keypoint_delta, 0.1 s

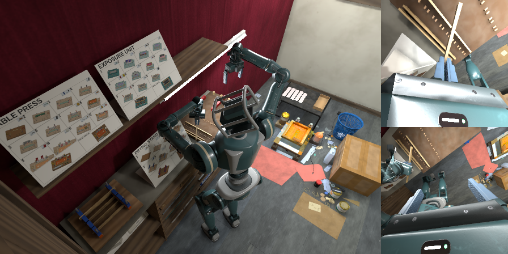R 261 932 1262, 0 100 0, 84 0 54, 110. L 33 1267 1185, -1 100 0, 100 1 -7, 5. Base. Camera 1430, -1 74 67, 100 1 0

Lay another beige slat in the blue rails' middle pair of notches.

L490481469493500495505500504 B500500500
